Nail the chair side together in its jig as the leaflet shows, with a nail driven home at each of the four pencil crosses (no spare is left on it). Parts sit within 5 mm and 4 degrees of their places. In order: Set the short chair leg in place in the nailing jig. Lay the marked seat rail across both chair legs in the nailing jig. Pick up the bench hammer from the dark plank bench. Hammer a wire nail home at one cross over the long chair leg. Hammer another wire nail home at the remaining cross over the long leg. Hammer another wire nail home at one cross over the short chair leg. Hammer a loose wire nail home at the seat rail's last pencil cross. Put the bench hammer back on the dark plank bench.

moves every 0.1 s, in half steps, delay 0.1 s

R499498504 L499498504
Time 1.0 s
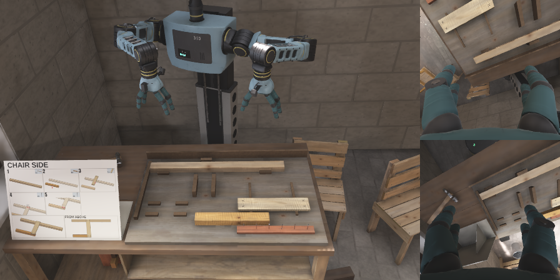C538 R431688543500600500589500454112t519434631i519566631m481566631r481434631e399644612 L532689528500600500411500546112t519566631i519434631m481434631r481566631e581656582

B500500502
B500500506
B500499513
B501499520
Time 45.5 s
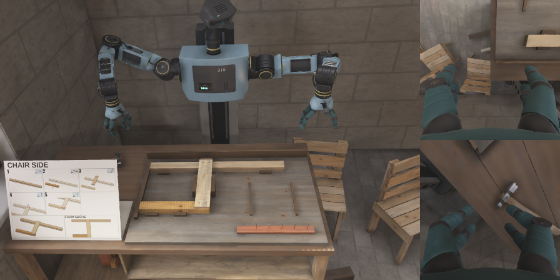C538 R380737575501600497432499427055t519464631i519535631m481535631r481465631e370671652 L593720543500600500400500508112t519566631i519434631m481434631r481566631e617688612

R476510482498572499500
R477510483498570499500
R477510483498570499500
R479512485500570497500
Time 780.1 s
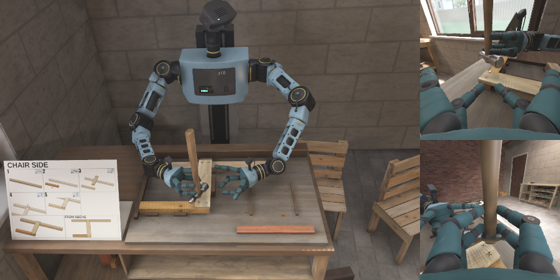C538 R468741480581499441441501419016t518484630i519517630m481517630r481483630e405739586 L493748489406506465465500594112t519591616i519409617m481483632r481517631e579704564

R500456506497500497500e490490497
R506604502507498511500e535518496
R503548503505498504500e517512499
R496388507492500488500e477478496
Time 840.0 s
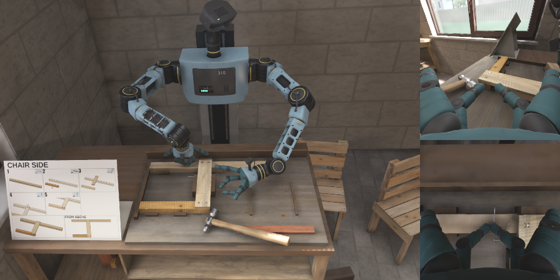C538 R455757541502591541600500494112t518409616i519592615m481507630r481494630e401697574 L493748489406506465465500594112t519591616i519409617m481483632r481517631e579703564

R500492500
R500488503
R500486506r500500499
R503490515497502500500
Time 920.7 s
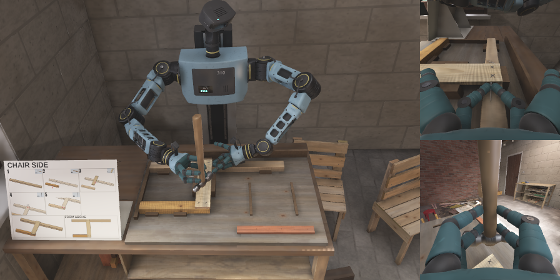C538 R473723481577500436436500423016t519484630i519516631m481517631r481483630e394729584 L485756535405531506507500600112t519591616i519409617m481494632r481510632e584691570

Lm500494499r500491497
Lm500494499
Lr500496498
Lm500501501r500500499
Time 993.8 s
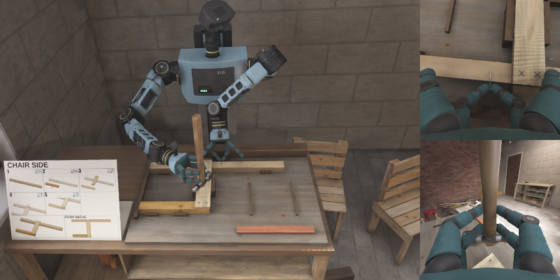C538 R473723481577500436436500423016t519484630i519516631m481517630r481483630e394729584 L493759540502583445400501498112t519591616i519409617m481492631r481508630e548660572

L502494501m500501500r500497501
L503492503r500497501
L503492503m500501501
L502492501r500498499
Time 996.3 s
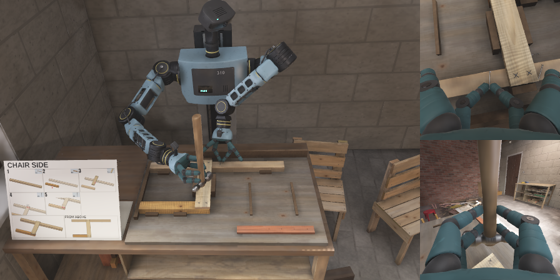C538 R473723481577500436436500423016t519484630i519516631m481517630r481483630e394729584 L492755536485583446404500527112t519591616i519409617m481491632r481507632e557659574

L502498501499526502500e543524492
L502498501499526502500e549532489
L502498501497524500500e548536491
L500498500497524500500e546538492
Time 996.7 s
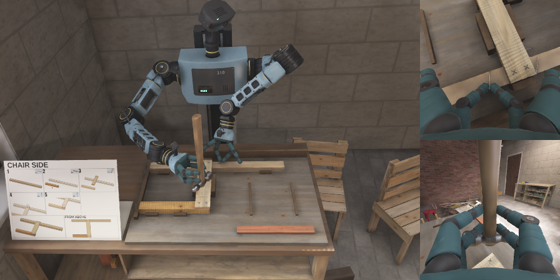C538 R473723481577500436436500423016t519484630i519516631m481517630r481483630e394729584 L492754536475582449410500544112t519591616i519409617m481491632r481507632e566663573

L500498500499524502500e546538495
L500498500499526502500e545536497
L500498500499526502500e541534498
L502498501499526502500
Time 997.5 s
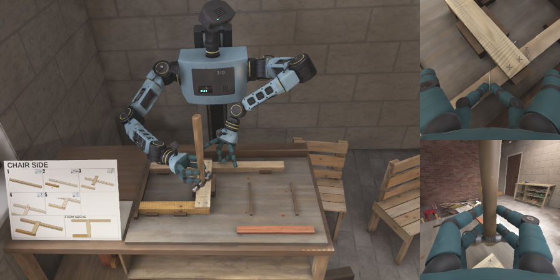C538 R473723481577500436436500423016t519484630i519516631m481517630r481483630e394729584 L491754535460581457427500568112t519591616i519409617m481491632r481507632e578672573

L500498500499526502500e526524504
L500498500499524502500
L500498500497524503500e520520504
Rt499525487i501463477m501463477r501537476 L500498500497524503500e520522504
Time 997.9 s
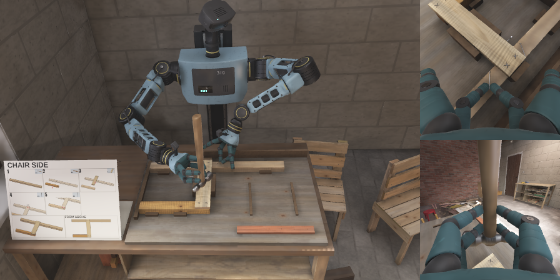C538 R473723481577500436436500423016t519484630i519516631m481517630r481483630e394729584 L491754535452580464440500580112t519591616i519409617m481491632r481507632e584676574

L500498500497526503500
L500498500499526502500
L500498500499526502500
L499498502499524502500
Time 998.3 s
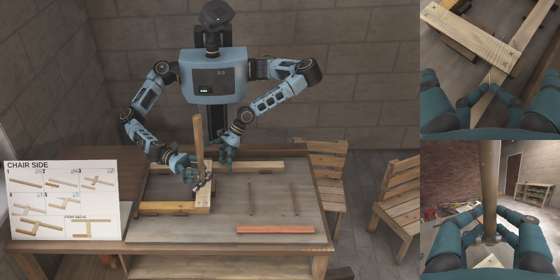C538 R473723481577500436436500423016t518484630i519516631m481517631r481483630e394729584 L491754535446579471453500588112t519591616i519409617m481491632r481507632e586678575

L500498500497524503500
L498498499497524503500
L498500499499526502500
L497500500499526502500
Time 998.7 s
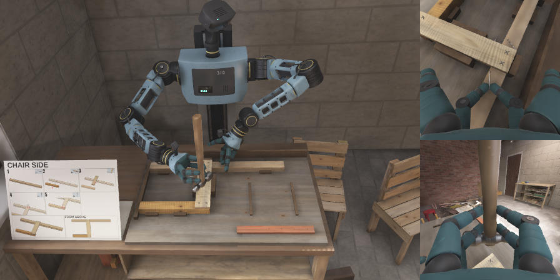C538 R473723481577500436436500423016t518484630i519516631m481517631r481483630e394729584 L491754534441578478465500594112t519591616i519409617m481491632r481507632e587679575

L497498503500526503500
L497498503500526503500
L496498502499526502500
L496498502499526502500
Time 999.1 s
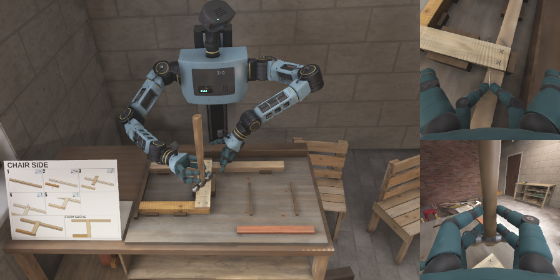C538 R473723481577500436436500423016t518484630i519516631m481517631r481483630e394729584 L490754534437577489482500598112t519591616i519409617m481491632r481507632e589686574

L496498502499526502500
L496498502499524502500
L496500502500524500500
L495500503500522500500
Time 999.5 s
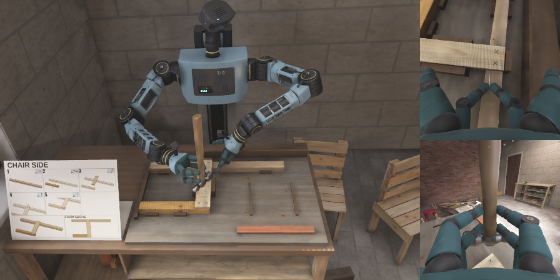C538 R473723481577500436436500423016t518484630i519516631m481517631r481483630e394729584 L489754534436577497496500600112t519591616i519409617m481491632r481507632e589690573

L493500502500516500500
L492500501499510502500
L492500503
hold
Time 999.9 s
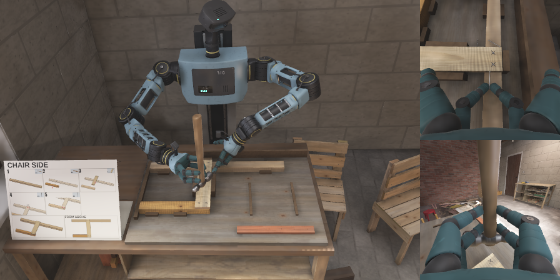C538 R473723481577500436436500423016t518484630i519516631m481517631r481483630e394729584 L488754534436577503506500600112t519591616i519409617m481491632r481507632e587693572

L495498503
hold
hold
hold
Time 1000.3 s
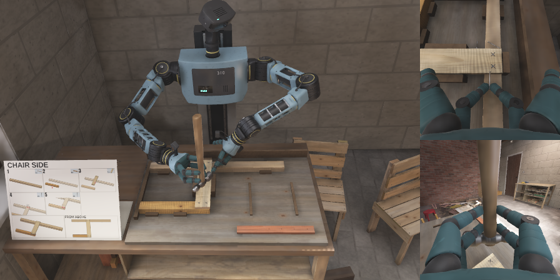C538 R473723481577500436436500423016t518484630i519516631m481517631r481483630e394729584 L487754534436577504506500600112t519591616i519409617m481491632r481507632e586693571

hold
L500500503
L499502504
L496502505500500497500
L496504505
L495504503
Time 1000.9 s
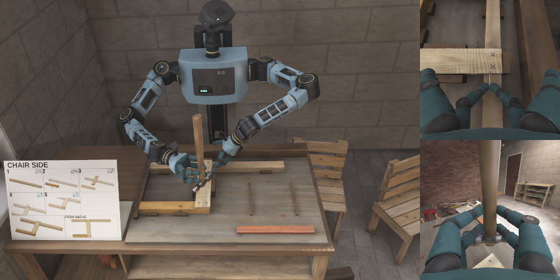C538 R473723481577500436436500423016t518484630i519516631m481517631r481483630e394729584 L487755535436577504506500600112t519591616i519409617m481491632r481507632e586693571

L497504503
hold
L500502503
hold
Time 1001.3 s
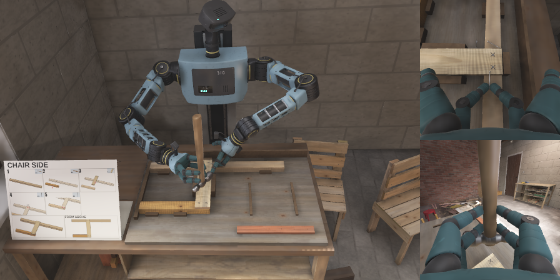C538 R473723481577500436436500423016t518484630i519516631m481517631r481483630e394729584 L486755535437577504506500600112t519591616i519409617m481491632r481507632e585693570

L500502503
hold
hold
Lm500501498r500502498
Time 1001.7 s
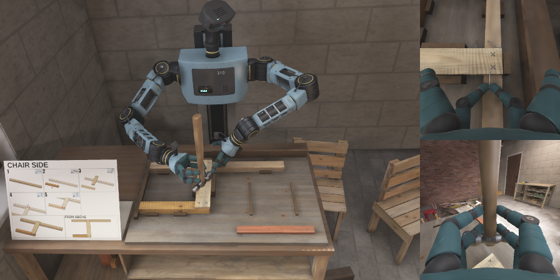C538 R473723481577500436436500423016t518484630i519516631m481517631r481483630e394729584 L486756535437577503506500600112t519591616i519409617m481492632r481507632e585693570

Lm500500498r500504499
Lm500499498r500506499
Lm500499498r500503499
L499498504m500500501r500499500
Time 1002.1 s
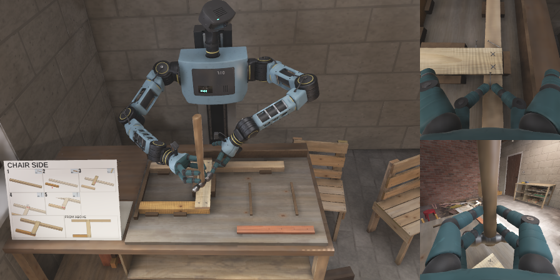C538 R473723481577500436436500423016t518484630i519516631m481517631r481483630e394729584 L486756535437577504506500600112t519591616i519409617m481491630r481512631e585693570

Lm500501501
L497500503r500497501
hold
Lr500498500
Lr500498500
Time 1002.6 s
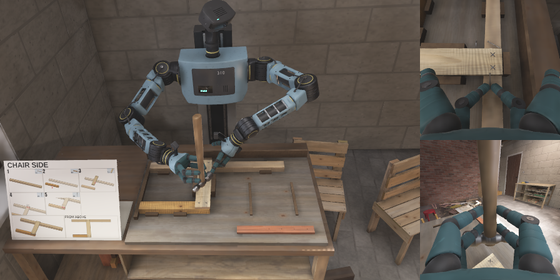C538 R473723481577500436436500423016t518484630i519516631m481517631r481483630e394729584 L486756535437577504506500600112t519591616i519409617m481492631r481509631e585693570

Lr500497500
Lr500497500
hold
Lm500494500r500505500
Lr500507499
hold
Lm500494500r500506499
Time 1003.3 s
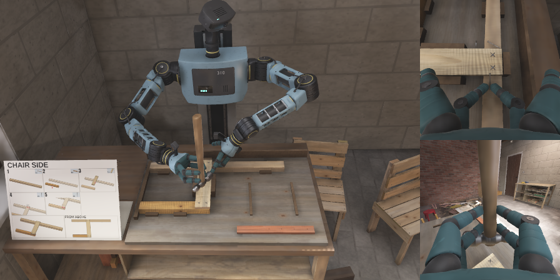C538 R473723481577500436436500423016t518484630i519516631m481517631r481483630e394729584 L486756535437577504506500600112t519591616i519409617m481489631r481510630e585693570

Lm500492501r500508500
Lm500491502r500504501
Lm500496501r500500501
Lm500502500r500496502
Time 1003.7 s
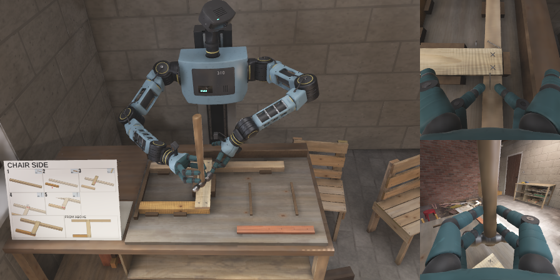C538 R473723481577500436436500423016t518484630i519516631m481517631r481483630e394729584 L486756535437577504506500600112t519591616i519409617m481481632r481516630e585693570

Lm500505499r500494501
Lr500494501
Rt501525487i499463477m499464477r499537476 Lr500493500
hold
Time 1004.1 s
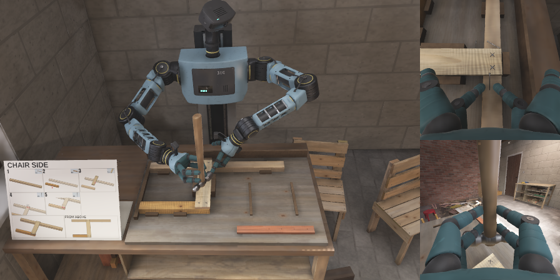C538 R473723482577500436436500423016t518484630i519516631m481517631r481483630e394729584 L486756535437577504506500600112t519591616i519409617m481484631r481513632e585693570

Lm500501500r500497499
Lr500501498
Lr500506499
Lr500506499
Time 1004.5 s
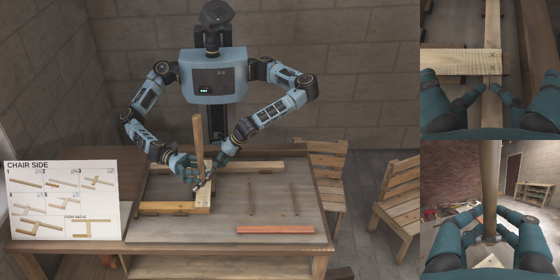C538 R473723481577500436436500423016t519484630i519516631m481517630r481483630e394729584 L486756535437577504506500600112t519591616i519409617m481486631r481510631e585693570

L500496503r500507499
L502494504r500508500
L500492503r500504501
L503488503r500499501
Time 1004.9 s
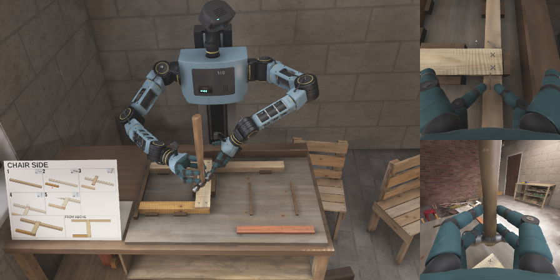C538 R473723481577500436436500423016t519484630i519516631m481517630r481483630e394729584 L486756535437577504506500600112t519591616i519409617m481486631r481518630e585693570

L506484502r500496501
L509480502
L509480502
L509480502
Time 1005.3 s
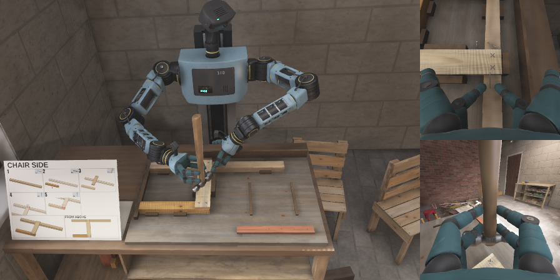C538 R473723481577500436436500423016t519484630i519516631m481517630r481483630e394729584 L487753535437577503506500600112t519591616i519409617m481486631r481515631e586692571

L506482502
hold
L503494503
Le494492498
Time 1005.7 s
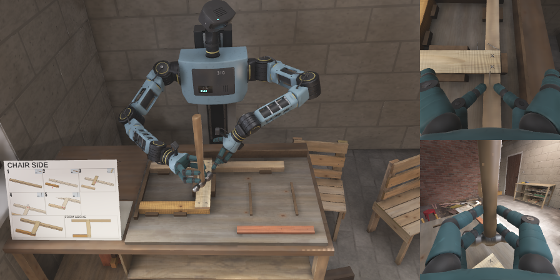C538 R473723481577500436436500423016t519484630i519516631m481517630r481483630e394729584 L488750535437577504506500600112t519591616i519409617m481486631r481514631e587691572

hold
hold
hold
L503490503
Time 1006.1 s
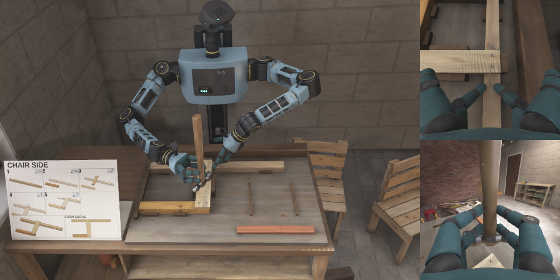C538 R473723481577500436436500423016t519484630i519516631m481517630r481483630e394729584 L488750535437577504506500600112t519591616i519409617m481486631r481514631e587690572

L506478502500500503500
L509462502500500506500
L511452502500500506500
L511454502500500506500
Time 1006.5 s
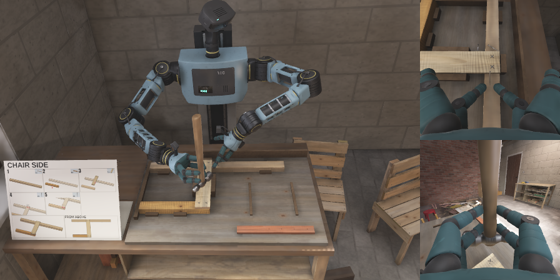C538 R473723481577500436436500423016t519484630i519516631m481517630r481483630e394729584 L489747535436576504506500600112t519591616i519409617m481486631r481514631e588690573

L509464502
L504478501500500503500
hold
L500496503
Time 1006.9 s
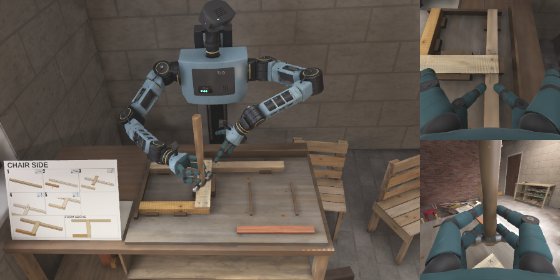C538 R473723481577500436436500423016t519484630i519516631m481517630r481483630e394729584 L491740534434575504506500600112t519591616i519409617m481486631r481514631e590689575

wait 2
L500500500499498502500
L502504486496490499500
L504512461490478499500
L507516430480464502500
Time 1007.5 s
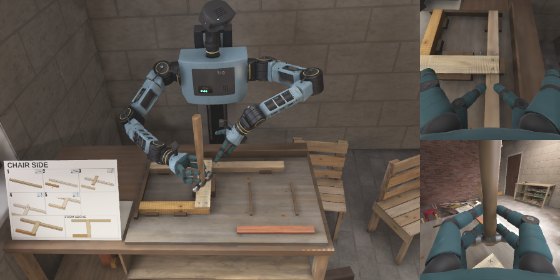C538 R473723481577500436436500423016t519484630i519516631m481517630r481483630e394729584 L491741533433574502504501600112t519591616i519409617m481486631r481514631e591689575

L508512404472452508500
L510500390463446518500
L506482395458450530500
L498462416459464544500e499486502
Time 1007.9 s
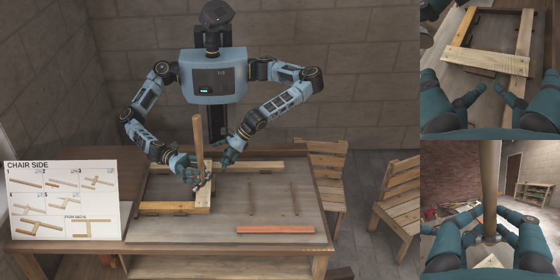C538 R473723481577500436436500423016t519484630i519516631m481517630r481483630e394729584 L492743514433568469473517595112t519591616i519409617m481486631r481514631e590686575

L487448454464486554500e499484502
L481448497473512556500e497480503
L481462544487536549500e496478505
L488484582504552535500e496480505
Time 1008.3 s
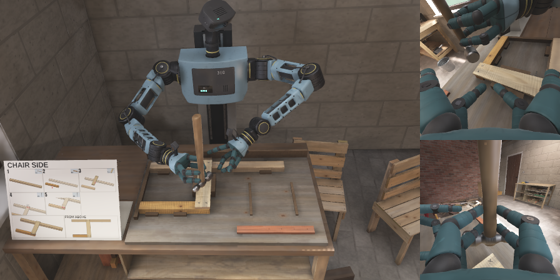C538 R473723481577500436436500423016t519484630i519516631m481517630r481483630e394729584 L490735505422541452459525588112t519591616i519409617m481486631r481514631e590683575

L498510607519560521500e495480503
L513528614529560506500e497484503
L524536607531552495500e494486500
L529534586528542489500e494488500
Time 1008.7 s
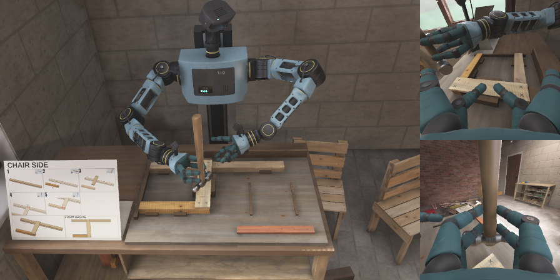C538 R473723481577500436436500423016t519484630i519516631m481517630r481483630e394729584 L489734522406528483486513598112t519591616i519409617m481486631r481514631e590680577

L523526559519528490500e491488498
L514514530511514493500e493496496
L505504512e495498496
L502500504501502498500e495502496
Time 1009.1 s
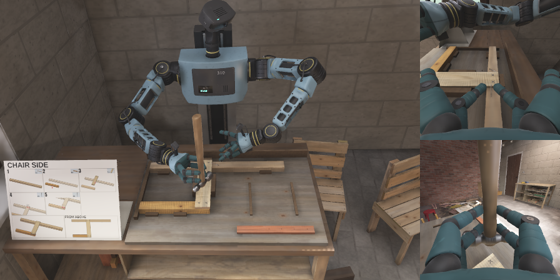C538 R473723481577500436436500423016t519484630i519516631m481517630r481483630e394729584 L493739534406534505505501600112t519591616i519409617m481486631r481514631e590678577

hold
hold
L495512503
L490528505500500503500
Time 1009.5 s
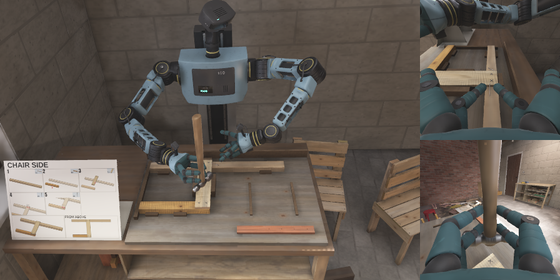C538 R473723481577500436436500423016t519484630i519516631m481517630r481483630e394729584 L493740534406534506506500600112t519591616i519409617m481486631r481514631e589679577

L488544505499500504500
L485554505500500506500
L485550505
L485540505
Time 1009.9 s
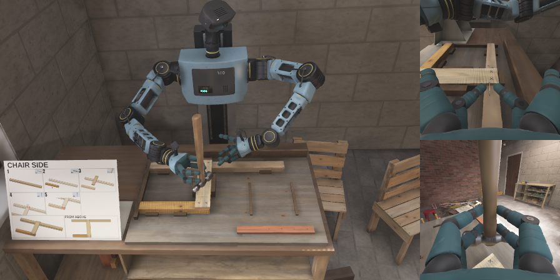C538 R473723481577500436436500423016t519484630i519516631m481517630r481483630e394729584 L491748535405532506507500600112t519591616i519409617m481486631r481514631e588686573

L489526504
L492518503
hold
hold
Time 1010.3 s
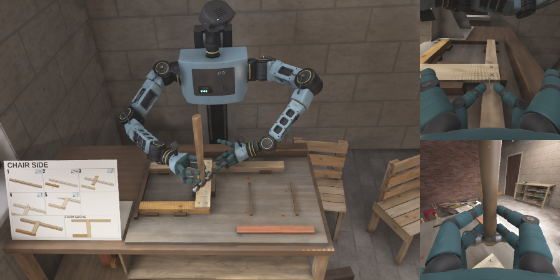C538 R473723481577500436436500423016t519484630i519516631m481517630r481483630e394729584 L489753535405531506507500600112t519591616i519409617m481486631r481514631e587688572

hold
hold
L497500503
L496504502
L493506502
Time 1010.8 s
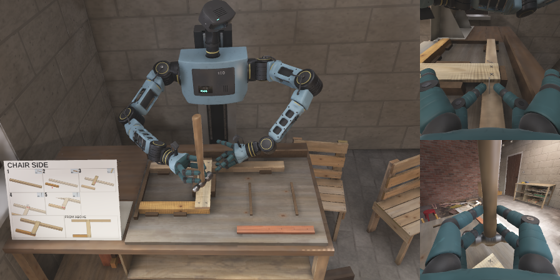C538 R473723481577500436436500423016t519484630i519516631m481517630r481483630e394729584 L488753535405531506506500600112t519591616i519409617m481486631r481514631e586689572

L492508501
L492506501
L493506502
hold
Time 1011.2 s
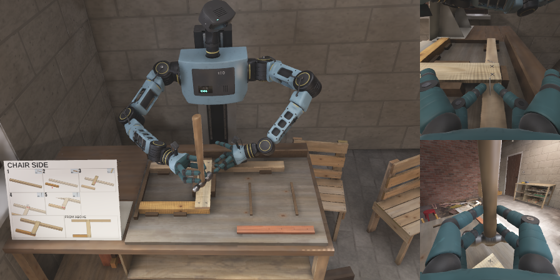C538 R473723481577500436436500423016t519484630i519516631m481517630r481483630e394729584 L487755535405531506507500600112t519591616i519409617m481486631r481514631e585690571

hold
L500500503
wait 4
L500500503
hold
hold
L500500503
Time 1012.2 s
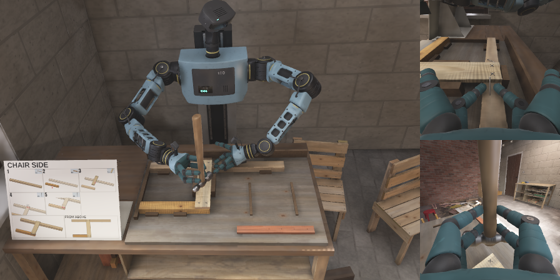C538 R473723481577500436436500423016t519484630i519516631m481517630r481483630e394729584 L487756535405531506506500600112t519591616i519409617m481486631r481514631e585691571

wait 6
L500500503
hold
hold
Lr500499500
L499498502
Lm500500501
L499496502
L497496503
hold
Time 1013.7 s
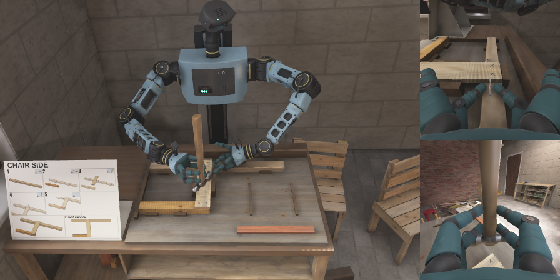C538 R473723481577500436436500423016t519484630i519516631m481517630r481483630e394729584 L487756534405531506506500600112t519591616i519409617m481486632r481513631e585691570

L496498505499500502500
Lm500500499
L497500503r500501500
hold
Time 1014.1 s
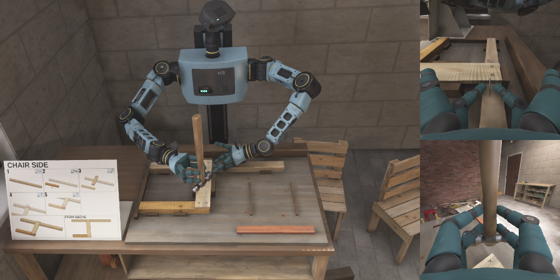C538 R473723481577500436436500423016t519484630i519516631m481517630r481483630e394729584 L486755535405531506506500600112t519591616i519409617m481486631r481513631e585691570

L497498503
hold
hold
hold
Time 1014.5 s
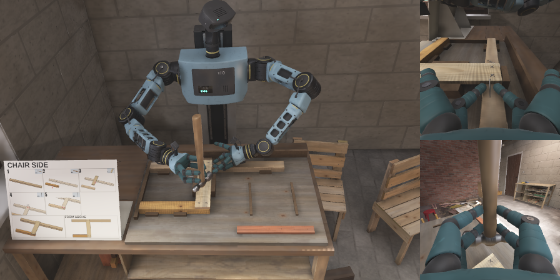C538 R473723481577500436436500423016t519484630i519516631m481517630r481483630e394729584 L486756535405531506506500600112t519591616i519409617m481486631r481514631e585691570

hold
hold
L499500502
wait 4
Lm500506500r500494500
hold
hold
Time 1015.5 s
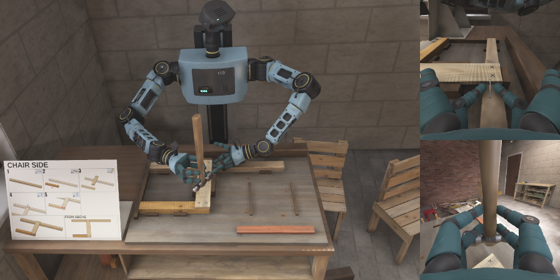C538 R473723481577500436436500423016t519484630i519516631m481517630r481483630e394729584 L485756535405531506506500600112t519591616i519409617m481489631r481511631e584691570

hold
hold
hold
Lr500499500
Lr500498500
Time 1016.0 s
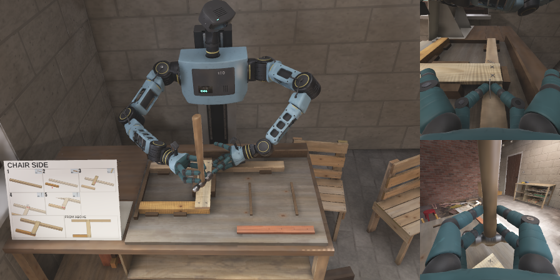C538 R473723481577500436436500423016t519484630i519516631m481517630r481483630e394729584 L485756535405531506506500600112t519591616i519409617m481492631r481509631e584691570

hold
Lr500497499
Lm500501500
Lm500502500
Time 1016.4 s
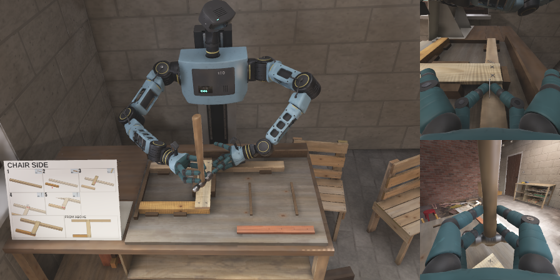C538 R473723481577500436436500423016t519484630i519516631m481517630r481483630e394729584 L485756535405531506506500600112t519591616i519409617m481491631r481508631e584691570

hold
Lm500503500r500499499
L500498503m500503499r500500499
L500496503m500504499r500501499
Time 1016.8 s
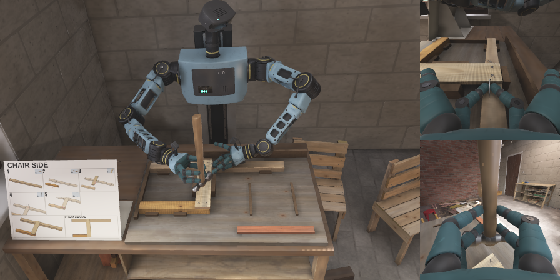C538 R473723481577500436436500423016t519484630i519516631m481517630r481483630e394729584 L485756535405531506506500600112t519591616i519409617m481492632r481507631e584691570

L502492504
L503486503
L500480503
L496474502
